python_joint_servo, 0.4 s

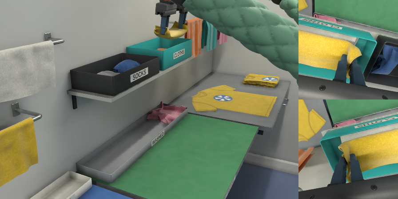R joints 128 46 -111 95 110 -89 45, 813 -282 501, 14 1 -99, 0 100 1, 10. L joints 122 16 -104 84 114 -85 64, 812 -84 501, 14 -2 -99, 1 100 -2, 8. Torso joints 651. Base. Camera 206 1148 684, 46 -82 -34, -88 -48 -1
right.servo_j([2.227, 0.803, -1.936, 1.653, 1.920, -1.551, 0.785])
right.gripper.move(0.010)
left.servo_j([2.135, 0.284, -1.807, 1.469, 1.991, -1.485, 1.118])
left.gripper.move(0.008)
torso.move(0.651)
base.move(0.000, 0.000, 0.000)

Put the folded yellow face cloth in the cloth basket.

right.servo_j([2.166, 0.744, -1.941, 1.538, 1.878, -1.514, 0.726])
right.gripper.move(0.008)
left.servo_j([2.089, 0.238, -1.830, 1.346, 1.938, -1.481, 1.050])
left.gripper.move(0.006)
